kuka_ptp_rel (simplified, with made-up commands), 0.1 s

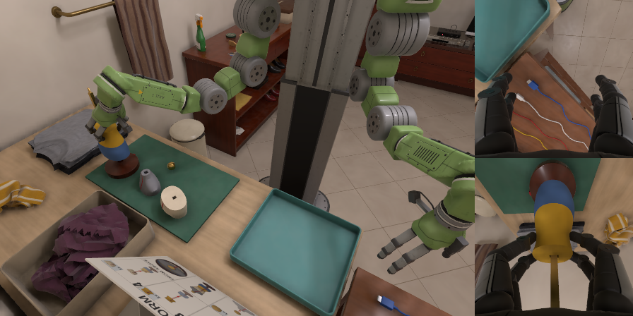R joints 30 10 49 63 99 132 96, 468 -574 195, -7 -56 -83, 99 -14 0, 47, tips 19 -33 146, 18 31 146, -18 31 146, -18 -33 146. L joints 25 -9 80 43 119 149 43, 481 384 143, 0 0 -100, -64 77 0, 126, tips 18 74 147, 18 -74 147, -18 -74 147, -18 74 147. Torso joints 688. Base. Camera 918 131 739, -65 -31 -69, -43 90 -1

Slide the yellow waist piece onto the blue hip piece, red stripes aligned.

R: PTP_REL {A1 -0.02, A2 0.09, A3 0.03, A4 -0.10, A5 -0.06, A6 0.06, A7 -0.05}
R: GRIP(33.3)
R: SET_thumb({thumb_x 0.1, thumb_y -9.0, thumb_z 2.6})
R: SET_index({index_x 0.0, index_y 14.8, index_z 4.7})
R: SET_middle({middle_x 0.0, middle_y 14.2, middle_z 4.6})
R: SET_ring({ring_x 0.0, ring_y -14.5, ring_z 4.5})
